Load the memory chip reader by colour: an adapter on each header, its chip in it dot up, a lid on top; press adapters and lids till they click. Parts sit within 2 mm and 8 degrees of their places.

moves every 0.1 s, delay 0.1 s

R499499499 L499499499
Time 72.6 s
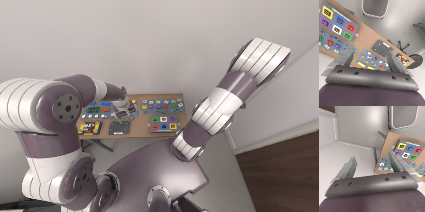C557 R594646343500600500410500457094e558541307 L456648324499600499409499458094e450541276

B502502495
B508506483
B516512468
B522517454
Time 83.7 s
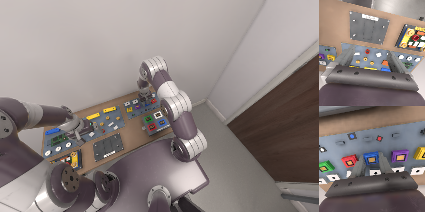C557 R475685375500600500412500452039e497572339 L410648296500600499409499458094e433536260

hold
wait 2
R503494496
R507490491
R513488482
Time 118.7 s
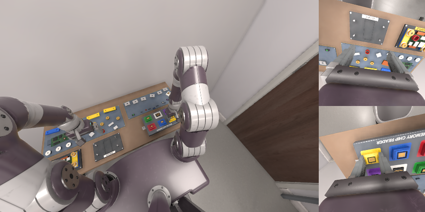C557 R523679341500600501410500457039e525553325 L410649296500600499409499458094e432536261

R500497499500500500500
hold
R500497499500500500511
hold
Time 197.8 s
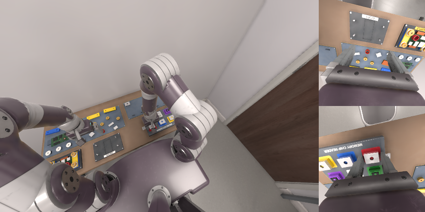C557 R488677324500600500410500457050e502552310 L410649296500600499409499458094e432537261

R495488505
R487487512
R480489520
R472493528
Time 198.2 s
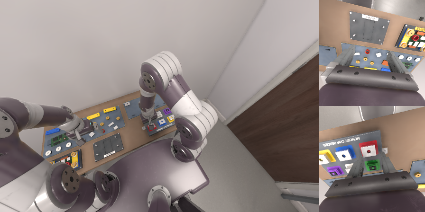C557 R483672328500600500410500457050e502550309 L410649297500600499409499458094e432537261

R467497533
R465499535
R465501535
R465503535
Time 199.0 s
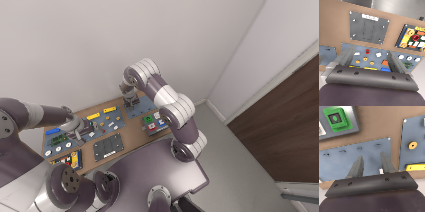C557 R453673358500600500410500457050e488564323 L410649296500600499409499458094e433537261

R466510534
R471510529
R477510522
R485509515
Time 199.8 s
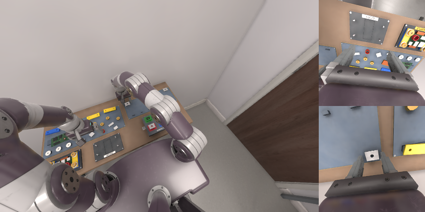C557 R436680375500600500410500457050e478587333 L410649296500600499409499458094e433536260

hold
R501505500
R500510500
R500509500
R501506499
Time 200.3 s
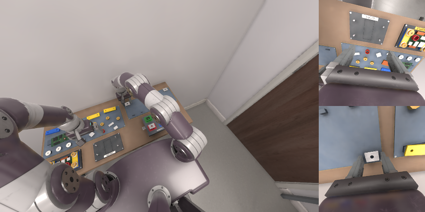C557 R436683375500600500410500457050e478589333 L410649296500600499409499458094e433537260

R501504499
R501502499
hold
hold
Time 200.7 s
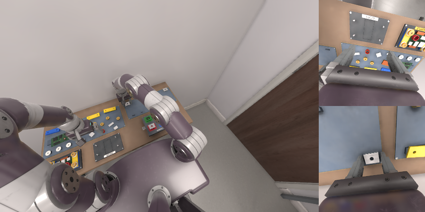C557 R436685375500600500410500457050e478591334 L410649296500600499409499458094e433537260

R501499500500500500478
hold
hold
R501499499
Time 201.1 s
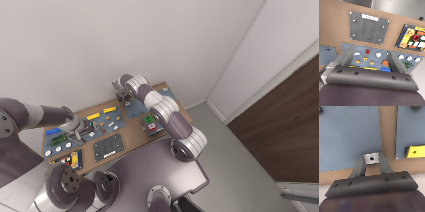C557 R436685375500600500410500457039e478591334 L410649296500600499409499458094e433537260

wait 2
R504494497
R508490494
R515488488
R522487483
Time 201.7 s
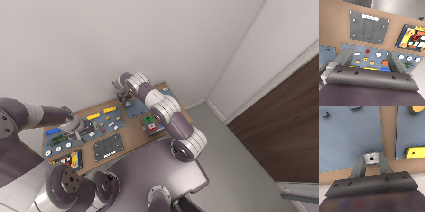C557 R438683373499600501410500457039e479587333 L410649296500600499409499458094e433537260

R529486477
R534486473
R536487471
R536489471
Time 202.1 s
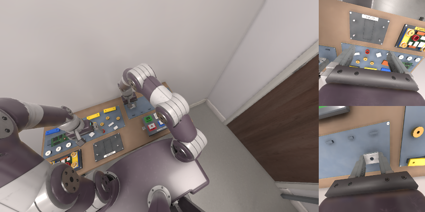C557 R451677363499600501410499457039e485573328 L410649296500600499409499458094e433537260

R536490471
R536491471
R536492470
R535493471
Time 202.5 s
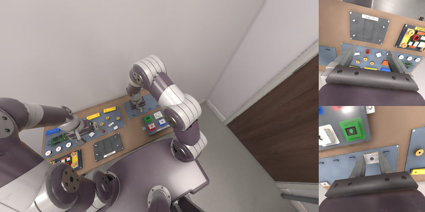C557 R466673351499600501410499457039e493560321 L410649296500600499409499458094e433537261

R531496475
R526498479
R518501486
R510503492
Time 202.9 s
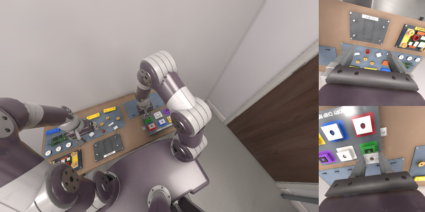C557 R479672341499600501410500457039e500553316 L410649297500600499409499458094e432537261

R505502496
hold
hold
R500504499
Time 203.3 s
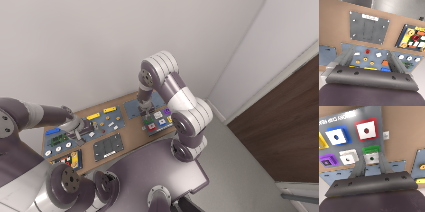C557 R480673339500600500410500457039e501553315 L410649296500600499409499458094e432537261

R501509499
R501509499
R500506500
R500506499
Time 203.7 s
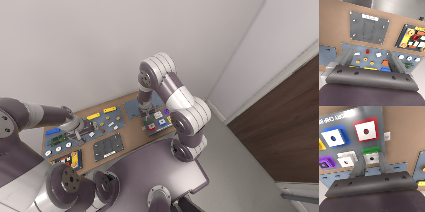C557 R480676339500600500410500457039e500555317 L410649296500600499409499458094e432537261

R501508499
R501510499
R501513499
hold
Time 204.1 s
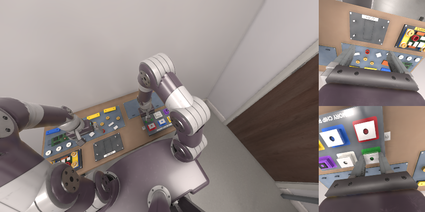C557 R480677340500600501410500457039e499556318 L410649297500600500409499458094e432537262

hold
R501505499
R501499499
R501498499
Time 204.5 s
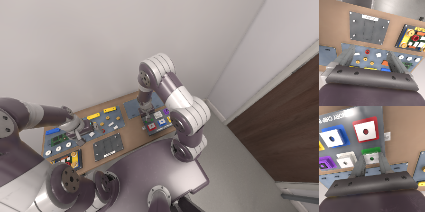C557 R480677340500600500410500457039e499556318 L410649297500600499409499458094e432537261

hold
hold
hold
R501498499500499500511
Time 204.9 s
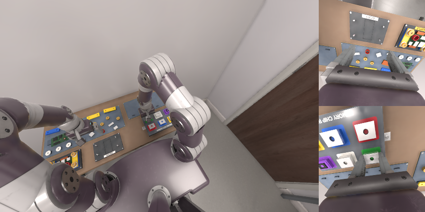C557 R480677339500600500410500457039e500556317 L410649296500600499409499458094e433537261

hold
R500498499500500500500
hold
hold
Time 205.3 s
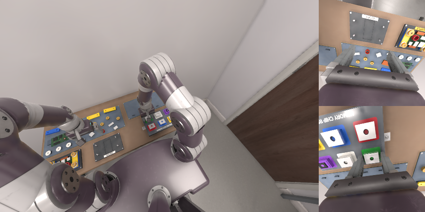C557 R480676339500600500410500457050e500556317 L410649296500600499409499458094e432537261

hold
R501493501
R503487504
R507487514
R512491525
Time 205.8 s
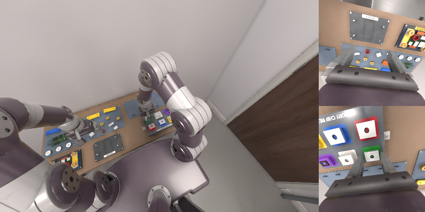C557 R481674340500600500410500457050e501554316 L410649296500600499409499458094e433537261

R517495535500501500500
R519497542
R521499545
R521501545
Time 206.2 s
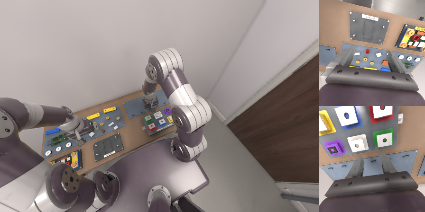C557 R487671355499600500410499457050e506555323 L410649296500600499409499458094e432537261

R521502544501501499500
R520503544
R520504544
R521505544501501500500
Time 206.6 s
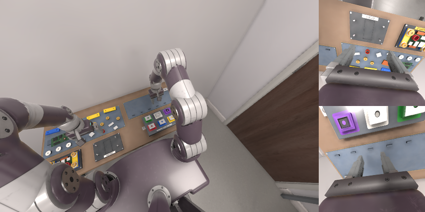C557 R496672375500600499409499458050e512561333 L410649296500600499409499458094e432537261

R521505544
R520506544
R520507544502501499500
R519508543
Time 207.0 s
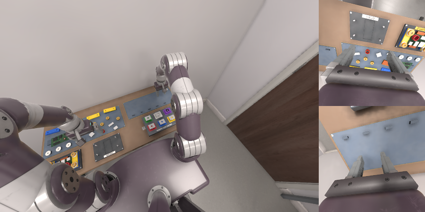C557 R505675394499600499409499459050e517571344 L410649296500600499409499458094e432537260

R517509538
R514509530
R509507520
R505506511
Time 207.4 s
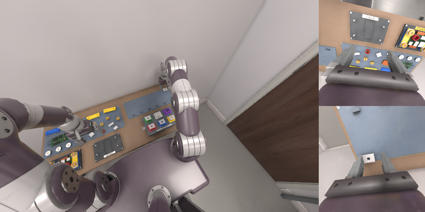C557 R512678411500600500408500460050e521584352 L410649296500600499409499458094e432537260

hold
R500501500
hold
hold
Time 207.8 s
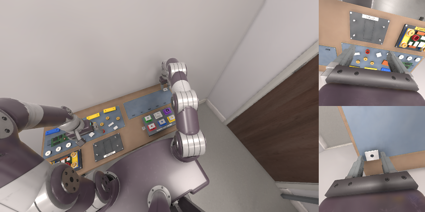C557 R514680414500600501408500460050e522588354 L410649296500600499409499458094e432536260

hold
hold
R499498499
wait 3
R500504499
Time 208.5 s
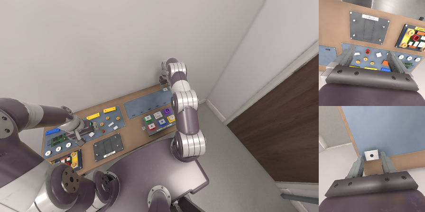C557 R513680414500600501408501460050e521588354 L410649296500600499409499458094e432537260

R500509499
R500509499
R500507499
R500504499
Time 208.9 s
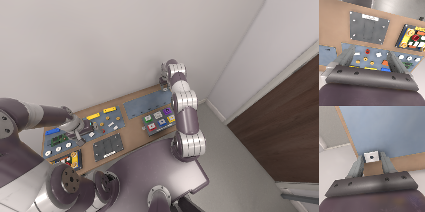C557 R513683414500600501408500460050e521590355 L410649296500600499409499458094e432537260

R500501499
R500500499
R500499499500500500478
R500499499
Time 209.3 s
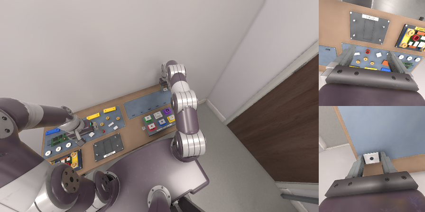C557 R513685414500600501408501460050e521591355 L410649296500600499409499458094e432537260

hold
hold
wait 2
R500494495
R500490489
